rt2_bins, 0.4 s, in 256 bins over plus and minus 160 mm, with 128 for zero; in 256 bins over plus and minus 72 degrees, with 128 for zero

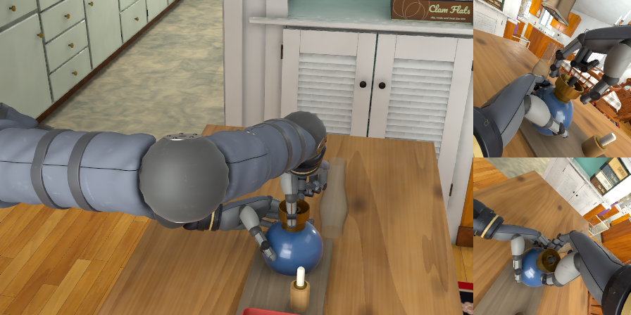R 568 -333 120, 0 0 -100, 76 65 0, 63, tips 15 8 124, 24 85 126, 7 86 125, -10 40 66, -21 39 60. L 568 -329 58, 23 -91 -34, -97 -20 -13, 96, tips 15 15 122, 21 -96 125, 4 -103 125, -12 -101 121, -28 -94 107. Base. Camera -109 -1003 719, 56 69 -46, 77 -63 0

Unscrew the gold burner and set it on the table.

0 128 128 128 128 128 129 143 128 135 128 128 121 128 128 121 128 128 128 128 128 128 128 128 128 128 128 128 128 32 128 128 128 128 128 128 128 128 128 128 128 128 128 128 128 128 128 128
